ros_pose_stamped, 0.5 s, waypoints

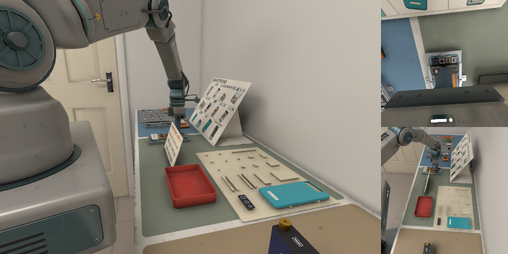R 531 435 38, 0 0 -100, -26 -97 0, 0. Base. Camera 148 -350 323, 48 83 -29, 87 -49 1
pose: {position: {x: 0.5308, y: 0.4346, z: 0.0383}, orientation: {x: 0.992, y: -0.129, z: 0.000, w: 0.001}}
gripper: {position: 0.0000}
base: {forward: 0.0000, left: 0.0000, turn_left: 0.000}

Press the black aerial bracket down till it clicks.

pose: {position: {x: 0.5308, y: 0.4346, z: 0.0223}, orientation: {x: 0.991, y: -0.130, z: -0.001, w: -0.002}}
base: {forward: -0.0002, left: 0.0000, turn_left: 0.000}
